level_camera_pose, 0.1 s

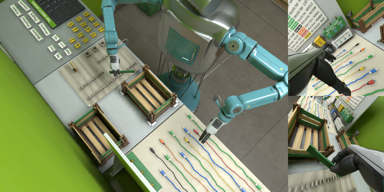R -153 1337 711, 3 100 1, 0 1 -100, 1, tips 15 39 124, 24 55 125, 6 55 125. L 334 1257 321, 0 100 0, 63 0 77, 96, tips 15 12 123, 21 -106 124, 4 -106 125. Base. Camera 1476, 0 92 38, 100 0 0
R462834428503600501500501400001t500500500i500500500m500500500 L584814330500600500563500577096t500500500i500500500m500500500 B500500500

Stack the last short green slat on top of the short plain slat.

R467831426505600502517501401000t502516494i498492497m499493497
